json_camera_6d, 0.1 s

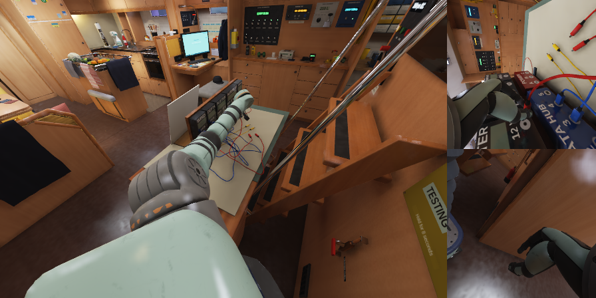R 298 857 353, 4 73 68, 79 -44 42, 13, tips 13 22 105, 13 57 105, 6 37 62. L 49 -215 875, -56 33 76, -48 61 -63, 2, tips 13 -30 105, 13 -50 106, 6 -38 54. Base. Head 62 42. Camera 1468, -4 -73 -68
{"right": {"position": [0.298, 0.857, 0.353], "rotation": [-0.610, -0.523, 0.595, 0.792, -0.440, 0.424], "gripper": 0.013, "thumb": [0.013, 0.022, 0.105], "index": [0.013, 0.057, 0.105], "middle": [0.006, 0.037, 0.062]}, "left": {"position": [0.049, -0.215, 0.875], "rotation": [0.672, 0.717, 0.185, -0.482, 0.614, -0.626], "gripper": 0.002, "thumb": [0.013, -0.030, 0.105], "index": [0.013, -0.050, 0.106], "middle": [0.006, -0.038, 0.054]}, "base": [0.000, 0.000, 0.000], "head": [1.084, 0.731]}

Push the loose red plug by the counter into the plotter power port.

{"right": {"position": [0.298, 0.857, 0.353], "rotation": [-0.610, -0.524, 0.594, 0.791, -0.441, 0.424], "gripper": 0.013, "thumb": [0.013, 0.021, 0.105], "index": [0.013, 0.057, 0.106], "middle": [0.006, 0.037, 0.062]}, "left": {"position": [0.048, -0.214, 0.874], "rotation": [0.672, 0.717, 0.186, -0.482, 0.613, -0.626], "gripper": 0.000, "thumb": [0.014, -0.038, 0.103], "index": [0.014, -0.042, 0.105], "middle": [0.006, -0.038, 0.054]}, "base": [0.000, 0.000, 0.000], "head": [1.084, 0.731]}
